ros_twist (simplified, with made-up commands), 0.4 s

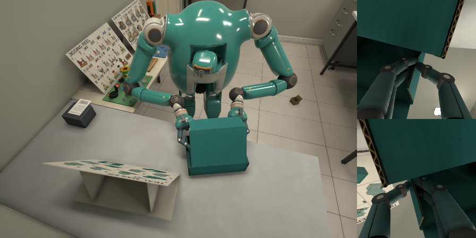R 469 -96 888, 95 26 -19, -22 96 18, 0, tips 0 -17 144, 12 -3 145, -12 -2 145. L 451 106 892, 97 -15 -20, 11 98 -19, 0, tips 0 7 144, 12 -7 147, -12 -7 146. Base. Camera 894 -148 1580, -64 -1 -77, 4 100 -4

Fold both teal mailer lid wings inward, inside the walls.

right_twist: {linear: {x: -0.003, y: -0.001, z: -0.009}, angular: {x: -0.01, y: 0.02, z: -0.01}}
right_gripper: {position: 0.000}
right_thumb: {thumb_x: 0.000, thumb_y: 0.000, thumb_z: 0.000}
right_index: {index_x: 0.000, index_y: -0.002, index_z: -0.002}
right_middle: {middle_x: 0.000, middle_y: 0.003, middle_z: 0.001}
left_twist: {linear: {x: -0.001, y: 0.000, z: -0.009}, angular: {x: 0.00, y: 0.01, z: 0.00}}
left_gripper: {position: 0.001}
left_thumb: {thumb_x: 0.000, thumb_y: 0.003, thumb_z: 0.003}
left_index: {index_x: 0.000, index_y: 0.003, index_z: -0.003}
left_middle: {middle_x: 0.000, middle_y: 0.000, middle_z: 0.000}
cmd_vel: {linear: {x: 0.000, y: 0.000}, angular: {z: 0.000}}
